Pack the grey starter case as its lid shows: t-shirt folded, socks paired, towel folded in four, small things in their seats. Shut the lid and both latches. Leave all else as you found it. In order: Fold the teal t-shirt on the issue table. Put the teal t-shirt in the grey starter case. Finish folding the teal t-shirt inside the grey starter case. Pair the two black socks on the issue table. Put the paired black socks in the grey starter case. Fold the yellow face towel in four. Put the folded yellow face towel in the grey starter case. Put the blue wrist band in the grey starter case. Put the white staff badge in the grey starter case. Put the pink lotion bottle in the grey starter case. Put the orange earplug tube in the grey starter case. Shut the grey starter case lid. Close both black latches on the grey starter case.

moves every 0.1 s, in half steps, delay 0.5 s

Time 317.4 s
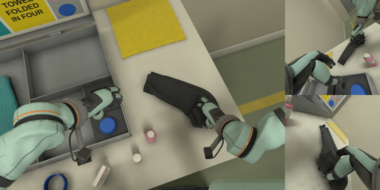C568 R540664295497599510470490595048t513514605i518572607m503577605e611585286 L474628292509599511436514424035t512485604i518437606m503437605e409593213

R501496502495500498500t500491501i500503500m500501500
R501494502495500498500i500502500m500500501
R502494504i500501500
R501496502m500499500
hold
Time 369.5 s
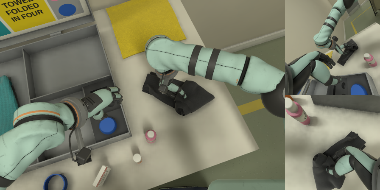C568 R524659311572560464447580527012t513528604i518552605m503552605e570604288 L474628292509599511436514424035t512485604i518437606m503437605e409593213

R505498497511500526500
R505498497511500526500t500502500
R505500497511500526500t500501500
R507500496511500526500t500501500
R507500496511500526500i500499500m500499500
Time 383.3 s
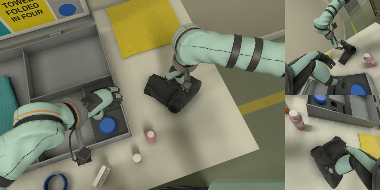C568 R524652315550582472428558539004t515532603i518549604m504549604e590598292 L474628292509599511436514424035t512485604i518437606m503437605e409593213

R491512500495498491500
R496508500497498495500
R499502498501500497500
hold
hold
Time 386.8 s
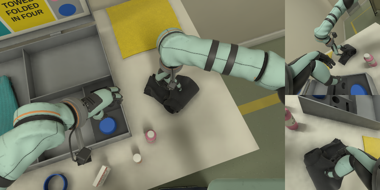C568 R518659318550583475426556536024t512521605i518558606m503557605e579606291 L474628292509599511436514424035t512485604i518437606m503437605e409593213

R499498498509502522500t501494500i500505500m500504500
R499496498508500519500t501497500i500502500m500502500
R500496500508500519500t500493500i500505500m500505500
R502496499509500518500t500496500i500502500m500502500
R502494499508500516500t500493499i500505500m500505500
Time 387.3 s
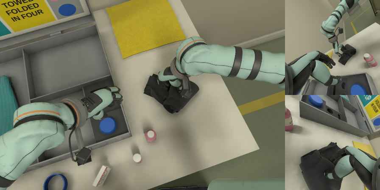C568 R517660318529595486415532541031t512517605i518561606m503561605e595609294 L474628292509599511436514424035t512485604i518437606m503437605e409593213

R500494500507500512500t500496499i500502500m500503500
R499496498506500511500t500494500i500505500m500505500
R499496498504500512500i500503500
R500496500503500510500t501495500i500503500m500503500
R500496500504500507500
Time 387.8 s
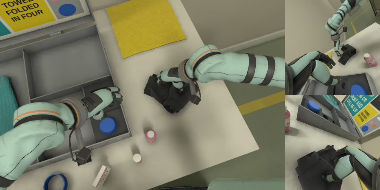C568 R516660319510599495411511544044t513510605i518567606m503567605e603614294 L474628292509599511436514424035t512485604i518437606m503437605e409593213

Rt500499500
Rt500501500
Rt500502500
Rt500502500
Rt500502500
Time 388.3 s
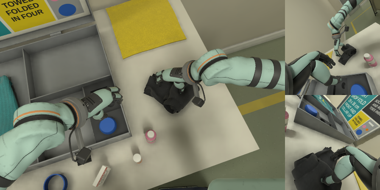C568 R515659320500600500410500544057t513502604i518572606m503572605e608617293 L474628292509599511436514424035t512485604i518437606m503437605e409593213

R503494496t500502500
R503484496t499503501
R504470498501500502500
R507456496502500504500
R513454491504502507500i500501500
R528470481507506512500t500505500i500497500m500498500
R541486471509510518500t500501500i500499500m500499500
R543494466509514518500t500502500i500498500m500498500
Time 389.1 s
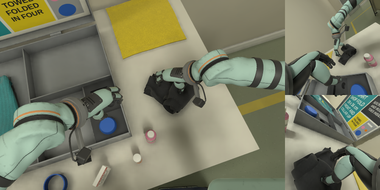C568 R514658319499600500410499544055t513505604i518572606m503573605e608616293 L474628292509599511436514424035t512485604i518437606m503437605e409593213

R539496466508514516500t500498500i500501500m500499500
R531498473507512512500t500501500i500499500
R520498483505508509500t501507499i500495499m500497499
R510498493t501512498i500492499m500496499
Rt500498500i500502500m500501500
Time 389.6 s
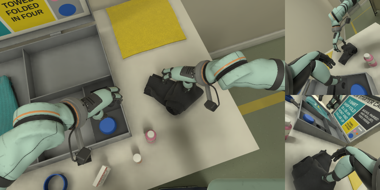C568 R520650316489599506413488548050t512509605i518571606m503572605e618614291 L474628292509599511436514424035t512485604i518437606m503437605e409593213

hold
hold
hold
R511500490505504504500
R518506482507508510500e526516489
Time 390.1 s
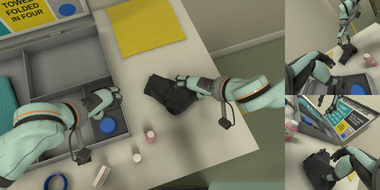C568 R526650310480597513420476555044t513512605i518568605m503569605e628617288 L474628291509599511436514424035t512485604i518437606m503437605e409593213

R525514478509510513500
R524522476509512513500i500499500m500499500
R515532485t500503500i500497500
R504538495499502498500t500501500i500498500m500498500
R497538499493500490500m500499500
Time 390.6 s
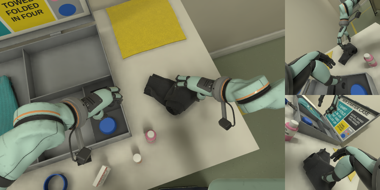C568 R527650310479597515421475555050t513508605i518571605m503571605e629617287 L474628292509599511436514424035t512485604i518437606m503437605e409593213

R498532501489500488500t500507499i500495500m500497500
R497520499490500489500t500503500i500497500m500496500
R499510498493500490500t500506500i500495500m500497500
Rt500499500i500499500
R502500499t500499500
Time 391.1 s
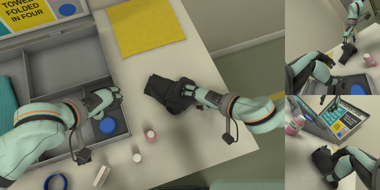C568 R531658306474594521427466559047t513510605i518569605m503570605e634626284 L474628291509599511436514424035t512485604i518437606m503437605e409593213

hold
hold
R500500500t500501500i500498500m500498500
R500500500501500502500t500505500i500497500m500499500
R500500500502500504500t500502500i500498500m500498500
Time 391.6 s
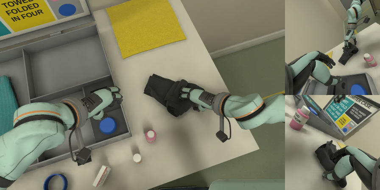C568 R530663306482597514424477561039t513515605i518566605m503567605e631625286 L474628291509599511436514424035t512485604i518437606m503437605e409593213

R500500500504500503500t500503500i500498500
R498500501504500503500t501508499i500493499m500496500
R498500501503500505500t500504500i500495500m500496500
R498500501503500505500i500496500m500496500
R498500501505500506500t500502500i500498500m500499500
R498500501505500506500t500510498i500493499m500497500
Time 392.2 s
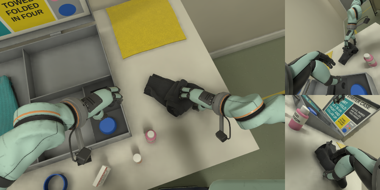C568 R530663307481597515425476561037t513516605i518565605m503566605e631626286 L474628291509599511436514424035t512485604i518437606m503437605e409593213

R498500501505500506500t501518495i499489497m500495499
R498500501506500508500t501518495i499488497m500494499
R499500498506500508500t501513496m500494499
R499500498507500510500i500491498
R500500500508500511500t501509497i500490498m501495499
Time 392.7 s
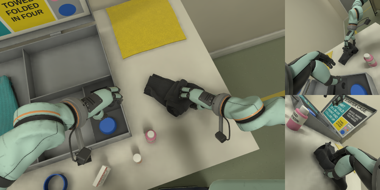C568 R529663308476595519426469560027t513521605i518560605m503561605e631629285 L474628291509599511436514424035t512485604i518437606m503437605e409593213

R500502500509500513500m501495499
R498502501512500514500t502510496i500490497m500495499
R497500499513500516500t502511496m500495499
R499500498514500518500i499490497
R500500500513500516500
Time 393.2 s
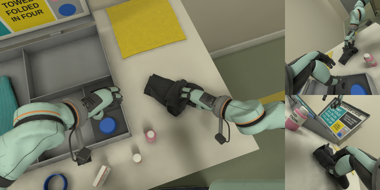C568 R528663308469591525429460558009t513533602i517554604m503556604e633634283 L474628291509599511436514424035t512485604i518437606m503437605e409593213

R500500500511500512500t501511496i499489497m500495499e504526486
R500498500507500510500m500494498
R500498500505500506500t502512496i500489496
Ri500488496
R499498498501500502500
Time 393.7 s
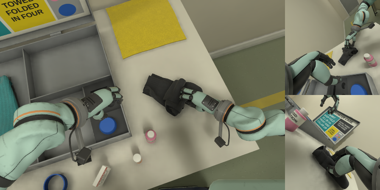C568 R527663309456583535436444552008t513533602i518553605m504555605e635644279 L474628292509599511436514424035t512485604i518437606m503437605e409593213

Rt502513495m500494498
hold
R502496499
R502490499496500497500
R503484496494500492500
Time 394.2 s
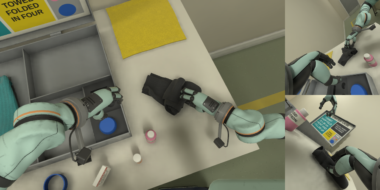C568 R527663309452578539439438549007t513533603i518552605m503554605e636648276 L474628292509599511436514424035t512485604i518437606m503437605e409593213

R503476494491498487500
R504470495486496482500
R505470497484496479500
R505474497484496479500i499488496
R504478495484496479500
R503480496484496479500m501494498
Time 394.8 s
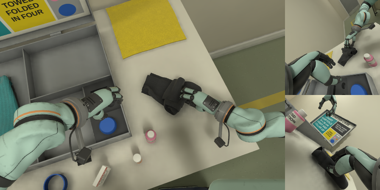C568 R527662309454580537438441551007t513533603i518552605m503553605e636645278 L474628292509599511436514424035t512485604i518437606m503437605e409593213

R504482498483496477500t502514494
R504482498483496477500
R504484498484496479500t501515494m500495498
R502486499484496479500
R500488500485496476500
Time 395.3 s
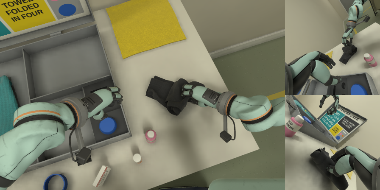C568 R528656308468592523426461555007t513533603i517551605m503553605e634626284 L474628292509599511436514424035t512485604i518437606m503437605e409593213

R498490501485496476500i500488496
R496488502486494478500
R496490500486494478500
R496490500486496478500
R496492502486496478500
